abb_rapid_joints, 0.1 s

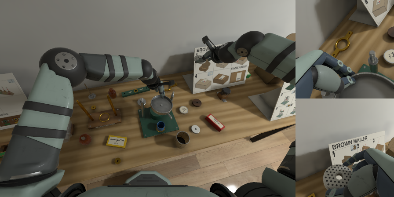R joints 122 46 61 91 51 17 10, 656 -270 304, 42 43 -80, 71 -71 -1, 36, tips 13 5 104, 13 71 105, 5 38 53, -8 36 47. L joints 113 1 54 83 37 -8 0, 531 -80 162, -29 -29 -91, -96 12 27, 0, tips 13 -32 104, 20 -40 105, 5 -42 105, -8 -37 47. Torso joints 819. Base. Head 0 54. Camera 130 -2 692, 58 0 -81, 0 -100 0
T_ROB_R: MoveAbsJ [121.8,46.3,61.1,91.4,51.3,16.9,9.9], vmax, fine, tool0;
T_ROB_R: g_MoveTo 36.4;
T_ROB_R: Set_thumb [12.9,5.5,104.3];
T_ROB_R: Set_index [12.9,71.2,105.2];
T_ROB_R: Set_middle [5.3,37.8,52.6];
T_ROB_R: Set_ring [-8.4,35.8,46.8];
T_ROB_L: MoveAbsJ [113.0,0.5,54.3,82.7,37.0,-7.8,0.1], vmax, fine, tool0;
T_ROB_L: g_MoveTo 0.0;
T_ROB_L: Set_thumb [12.6,-32.3,104.0];
T_ROB_L: Set_index [20.0,-40.1,104.9];
T_ROB_L: Set_middle [5.5,-41.7,104.7];
T_ROB_L: Set_ring [-8.4,-36.6,46.9];
Set_torso [818.8];
Set_base [0.0,0.0,0.0];
Set_head [0.0,54.0];

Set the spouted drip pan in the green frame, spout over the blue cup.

T_ROB_R: MoveAbsJ [121.8,46.5,61.1,91.5,51.2,16.9,9.8], vmax, fine, tool0;
T_ROB_R: g_MoveTo 20.9;
T_ROB_R: Set_thumb [13.7,17.1,103.7];
T_ROB_R: Set_index [13.6,60.0,104.4];
T_ROB_R: Set_middle [5.3,37.8,52.5];
T_ROB_R: Set_ring [-8.4,35.8,46.7];
T_ROB_L: MoveAbsJ [106.7,-1.2,50.2,75.7,30.8,-8.7,-7.6], vmax, fine, tool0;
T_ROB_L: Set_thumb [21.1,-72.2,75.0];
T_ROB_L: Set_index [12.9,-20.9,93.7];
T_ROB_L: Set_middle [2.4,-21.5,90.6];
T_ROB_L: Set_ring [-8.4,-36.7,46.9];
Set_base [-0.1,-0.1,0.0];
Set_head [0.1,53.8];
